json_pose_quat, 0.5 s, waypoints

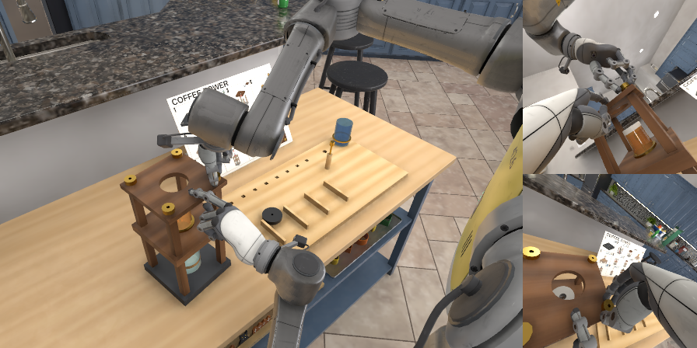R 594 22 322, 0 1 -100, 64 -77 -1, 18, tips 16 33 134, 25 67 135, 6 68 134, -11 44 66. L 568 91 251, 87 6 -49, -49 -5 -87, 0, tips 27 -85 102, 32 -119 131, 5 -44 70, -11 -40 63. Base. Camera 186 463 836, 42 -64 -65, -83 -56 2
{"right": {"position": [0.594, 0.022, 0.322], "rotation": [0.005, -0.940, -0.340, 0.000], "gripper": 0.018, "thumb": [0.016, 0.033, 0.134], "index": [0.025, 0.067, 0.135], "middle": [0.006, 0.068, 0.134], "ring": [-0.011, 0.044, 0.066]}, "left": {"position": [0.568, 0.091, 0.251], "rotation": [0.367, -0.634, 0.585, -0.348], "gripper": 0.000, "thumb": [0.027, -0.085, 0.102], "index": [0.032, -0.119, 0.131], "middle": [0.005, -0.044, 0.070], "ring": [-0.011, -0.040, 0.063]}, "base": [0.000, 0.000, 0.000]}

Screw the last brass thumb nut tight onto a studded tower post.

{"right": {"position": [0.592, 0.020, 0.322], "rotation": [0.003, -0.733, -0.680, 0.003], "gripper": 0.026, "thumb": [0.015, 0.029, 0.134], "index": [0.025, 0.072, 0.135], "middle": [0.006, 0.071, 0.134]}, "left": {"position": [0.568, 0.090, 0.245], "rotation": [0.365, -0.634, 0.592, -0.339], "thumb": [0.028, -0.086, 0.102], "index": [0.031, -0.100, 0.135], "middle": [0.006, -0.043, 0.069], "ring": [-0.011, -0.040, 0.064]}, "base": [0.000, 0.000, 0.001]}
